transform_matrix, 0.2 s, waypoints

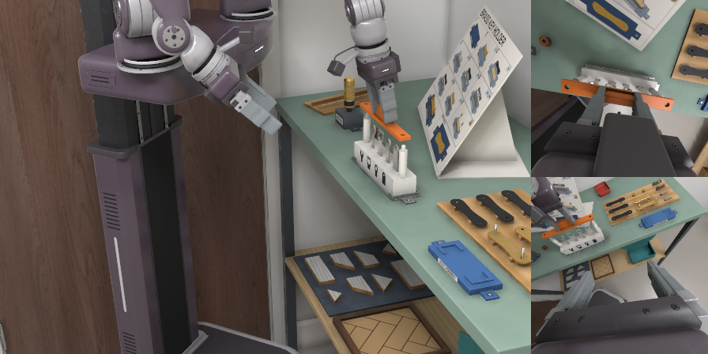R 326 -212 229, 58 40 -71, 54 -84 -3, 94. L 434 79 150, 14 16 -98, 70 -71 -2, 49. Base. Camera 976 -1381 737, -45 79 -43, 88 48 -4
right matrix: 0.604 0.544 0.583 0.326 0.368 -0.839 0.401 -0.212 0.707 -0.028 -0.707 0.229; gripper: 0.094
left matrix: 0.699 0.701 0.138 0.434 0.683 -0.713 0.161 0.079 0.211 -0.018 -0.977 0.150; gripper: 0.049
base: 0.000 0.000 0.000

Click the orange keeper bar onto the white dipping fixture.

right matrix: 0.604 0.544 0.583 0.327 0.369 -0.839 0.401 -0.212 0.707 -0.027 -0.707 0.229
left matrix: 0.697 0.702 0.149 0.435 0.680 -0.712 0.173 0.079 0.228 -0.019 -0.973 0.145; gripper: 0.039
